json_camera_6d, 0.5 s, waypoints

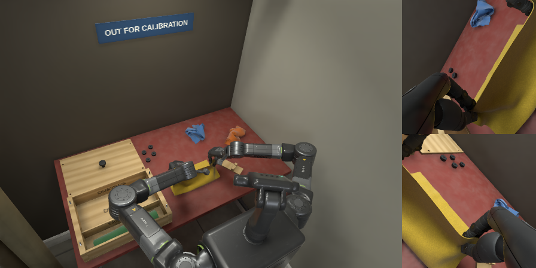R 65 163 1406, -11 70 70, -73 -54 43, 0, tips 14 41 125, 24 49 125, 6 52 126, -10 43 56, -22 41 51. L -123 218 1312, -32 69 65, 17 72 -68, 0, tips 14 -38 125, 24 -47 125, 8 -50 126, -10 -43 56, -22 -41 51. Base. Camera 2026, 9 -71 -69
{"right": {"position": [0.065, 0.163, 1.406], "rotation": [-0.677, 0.468, -0.568, -0.728, -0.537, 0.426], "gripper": 0.000, "thumb": [0.014, 0.041, 0.125], "index": [0.024, 0.049, 0.125], "middle": [0.006, 0.052, 0.126], "ring": [-0.010, 0.043, 0.056], "little": [-0.022, 0.041, 0.051]}, "left": {"position": [-0.123, 0.218, 1.312], "rotation": [0.934, 0.105, 0.340, 0.166, 0.718, -0.676], "gripper": 0.000, "thumb": [0.014, -0.038, 0.125], "index": [0.024, -0.047, 0.125], "middle": [0.008, -0.050, 0.126], "ring": [-0.010, -0.043, 0.056], "little": [-0.022, -0.041, 0.051]}, "base": [0.000, 0.000, 0.000]}

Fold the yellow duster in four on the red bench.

{"right": {"position": [0.044, 0.155, 1.444], "rotation": [-0.678, 0.468, -0.567, -0.734, -0.481, 0.479], "gripper": 0.000, "thumb": [0.017, 0.059, 0.119], "index": [0.021, 0.040, 0.122], "middle": [0.006, 0.044, 0.122], "ring": [-0.010, 0.043, 0.056], "little": [-0.021, 0.041, 0.052]}, "left": {"position": [-0.143, 0.212, 1.353], "rotation": [0.945, 0.076, 0.319, 0.192, 0.660, -0.726], "gripper": 0.000, "thumb": [0.016, -0.058, 0.118], "index": [0.021, -0.040, 0.122], "middle": [0.006, -0.042, 0.121], "ring": [-0.010, -0.043, 0.056], "little": [-0.021, -0.041, 0.051]}, "base": [0.000, 0.000, 0.000]}
